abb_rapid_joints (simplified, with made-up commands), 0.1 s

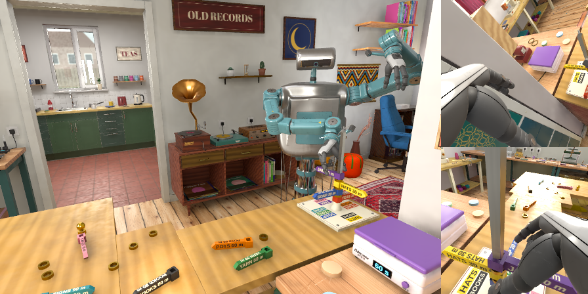R joints 73 5 -77 74 17 -92 136, 630 -28 176, 50 29 -81, 48 -87 -1, 55, tips 15 -2 125, 15 93 125, 6 43 74. L joints 125 48 -77 101 87 -99 52, 468 229 495, 0 0 -100, -100 0 0, 96, tips 15 12 123, 21 -106 124, 4 -106 125. Torso joints 383. Base. Camera 1664 -376 559, -96 -11 -26, -10 99 -3
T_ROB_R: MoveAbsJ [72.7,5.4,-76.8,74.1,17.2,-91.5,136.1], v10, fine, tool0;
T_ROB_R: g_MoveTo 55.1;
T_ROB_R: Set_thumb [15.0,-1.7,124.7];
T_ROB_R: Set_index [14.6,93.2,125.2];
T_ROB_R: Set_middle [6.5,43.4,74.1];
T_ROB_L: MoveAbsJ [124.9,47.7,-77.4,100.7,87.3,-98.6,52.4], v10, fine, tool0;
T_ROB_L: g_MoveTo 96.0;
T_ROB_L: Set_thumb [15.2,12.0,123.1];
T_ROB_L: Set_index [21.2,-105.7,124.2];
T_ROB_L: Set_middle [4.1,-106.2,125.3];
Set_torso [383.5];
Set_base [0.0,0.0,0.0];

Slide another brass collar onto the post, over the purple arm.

T_ROB_R: MoveAbsJ [73.3,13.4,-76.3,88.0,19.7,-97.9,136.8], v600, fine, tool0;
T_ROB_R: g_MoveTo 42.4;
T_ROB_R: Set_thumb [15.0,7.9,117.4];
T_ROB_R: Set_index [15.2,82.1,112.9];
T_ROB_R: Set_middle [6.5,43.4,74.2];
T_ROB_L: MoveAbsJ [124.9,47.6,-77.3,100.6,87.3,-98.7,52.4], v10, fine, tool0;
Set_base [0.0,-0.1,0.0];
